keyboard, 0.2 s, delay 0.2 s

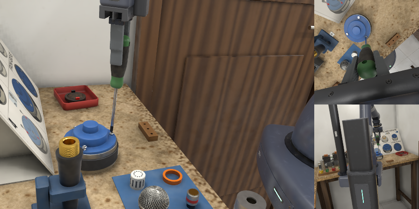R -52 167 557, 0 100 0, 14 0 99, 31. Camera 392, 5 42 90, 99 -11 0

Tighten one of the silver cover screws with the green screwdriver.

> a2 f1 w3 q25 x10
